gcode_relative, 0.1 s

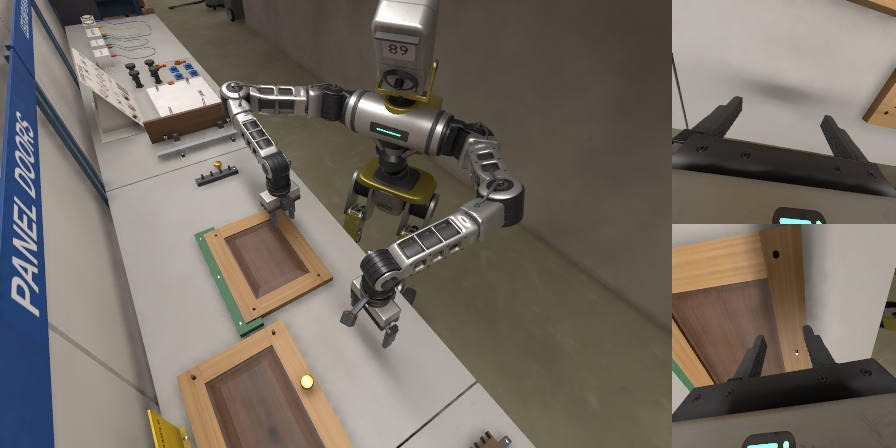R 370 -214 74, 0 -1 -100, -92 39 0, 51. L 564 180 112, 0 0 -100, -46 -89 0, 110. Base. Camera 915 279 825, -59 -33 -73, -50 87 1

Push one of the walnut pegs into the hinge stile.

T1 G91 G1 X-3.4 Y-22.3 Z0.9 A-0.7 B0.2 C3.5 S49.9
